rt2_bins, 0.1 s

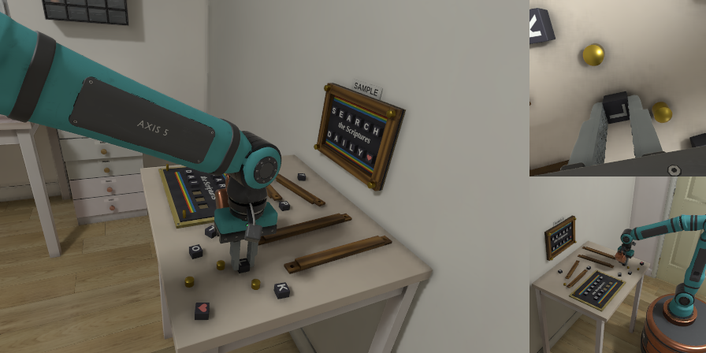R 490 201 799, 0 0 -100, -98 -19 0, 22. Camera 390 -291 1246, 22 87 -45, 97 -20 9

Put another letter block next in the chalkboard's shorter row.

0 128 128 133 128 128 128 255
